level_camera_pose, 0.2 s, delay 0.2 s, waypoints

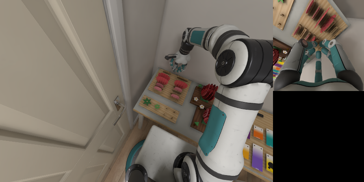R 280 622 538, 0 100 0, 69 0 72, 20, tips 0 -18 146, 17 -6 146, 10 14 147, -10 15 147, -18 -6 146. Base. Camera 831, 0 87 50, 100 0 0
R570656384500600500569500572020t500500500i500500500m500500500r500500500l500500500 B500500500

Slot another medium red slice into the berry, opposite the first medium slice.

R557664392500600500549499587020
